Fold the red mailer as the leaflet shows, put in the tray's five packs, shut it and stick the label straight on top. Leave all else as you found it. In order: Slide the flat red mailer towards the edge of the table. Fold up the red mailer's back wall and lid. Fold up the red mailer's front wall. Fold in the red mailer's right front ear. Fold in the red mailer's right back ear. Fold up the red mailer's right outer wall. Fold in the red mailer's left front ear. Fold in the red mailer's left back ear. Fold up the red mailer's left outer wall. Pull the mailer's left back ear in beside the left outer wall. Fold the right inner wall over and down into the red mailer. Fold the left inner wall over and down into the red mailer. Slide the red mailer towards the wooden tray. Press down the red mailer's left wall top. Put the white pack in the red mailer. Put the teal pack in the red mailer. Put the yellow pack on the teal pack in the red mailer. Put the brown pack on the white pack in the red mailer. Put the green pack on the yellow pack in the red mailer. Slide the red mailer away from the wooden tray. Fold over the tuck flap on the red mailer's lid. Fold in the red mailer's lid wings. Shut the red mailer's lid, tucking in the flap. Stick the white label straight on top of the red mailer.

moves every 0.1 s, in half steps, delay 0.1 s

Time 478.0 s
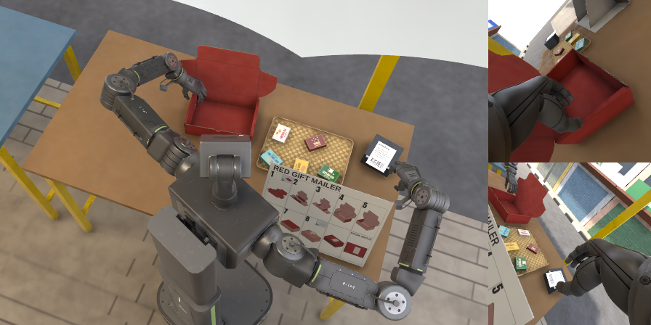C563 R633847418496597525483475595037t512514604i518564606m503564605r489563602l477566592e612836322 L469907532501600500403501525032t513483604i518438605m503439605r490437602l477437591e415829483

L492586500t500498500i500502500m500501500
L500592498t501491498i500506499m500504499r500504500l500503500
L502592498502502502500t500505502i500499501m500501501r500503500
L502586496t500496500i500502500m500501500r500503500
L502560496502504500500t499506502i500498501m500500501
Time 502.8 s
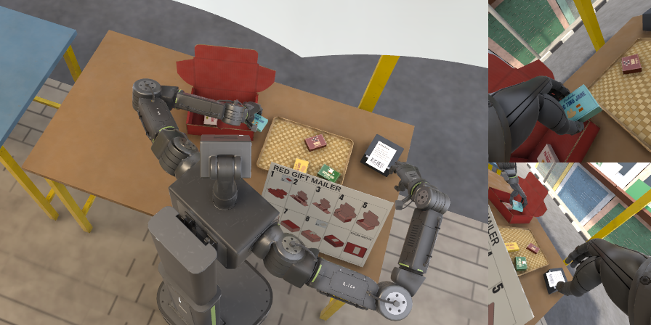C563 R633847418496597525483475595037t512514604i518564606m503564605r489563602l477566592e612836322 L527895502513599501451508413047t512489604i518430605m503429605r490429602l477434591e435848493

L446514560496466504500
L456518550496472504500t502479496r500503500
L458518546496474506500
L458518546496474506500
L460518544496474504500
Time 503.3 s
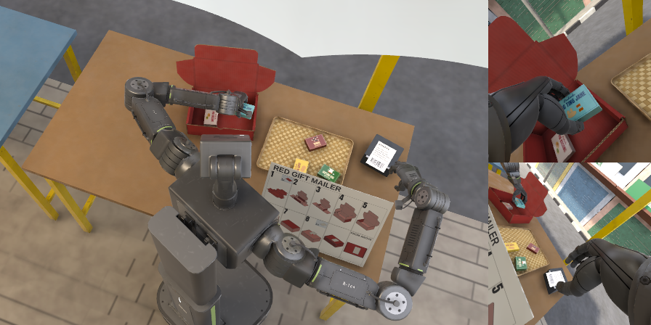C563 R633847418496597525483475595037t512514604i518564606m503564605r489563602l477566592e612836322 L516898515510600500472503404047t512489604i518430605m503429605r490429602l477434591e429843491

L460518544496472504500
L462522542496474502500
L472546530498482502500e504504502
L484572514
L494594504
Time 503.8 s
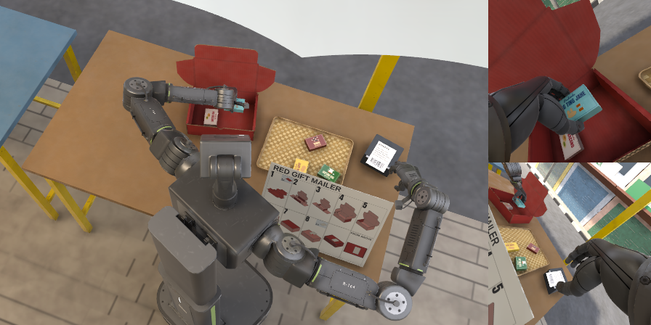C563 R633847418496597525483475595037t512514604i518564606m503564605r489563602l477566592e612836322 L508905523508600499489499401047t513489604i518430605m503429605r490429602l477434591e428843490

L498602498
L498604498
L498598496
L498576496
L500550496
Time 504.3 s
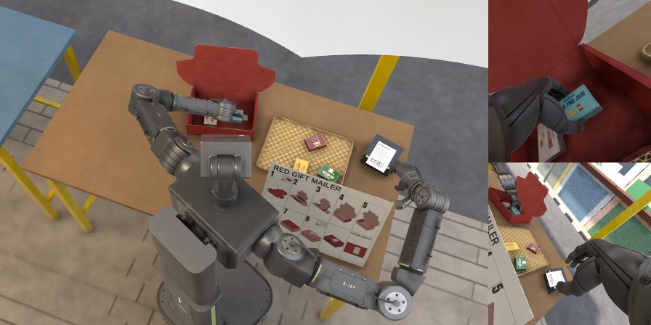C563 R633847418496597525483475595037t512514604i518564606m503564605r489563602l477566592e612836322 L508926524507600499490499401047t513489604i518430605m503429605r490429602l477434591e432851490

L500524498
hold
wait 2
Lt501484498i499510499m500505500r500502500
Lt500495500i500503500m500502500r500501500
Lt500501500i500499500m500499500r500499500l500499500
